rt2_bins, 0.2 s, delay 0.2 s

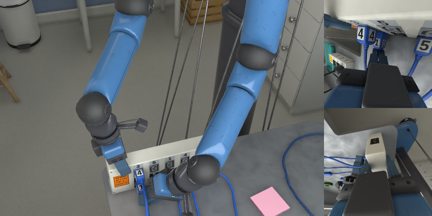R 420 142 100, -22 7 -97, -28 -96 0, 45. L 406 231 26, 46 -45 -77, -78 22 -59, 9. Base. Camera 687 730 938, -39 -59 -70, -83 55 0

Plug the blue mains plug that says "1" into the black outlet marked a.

0 128 129 129 128 128 128 161 126 125 128 128 128 128 255 128 128 128
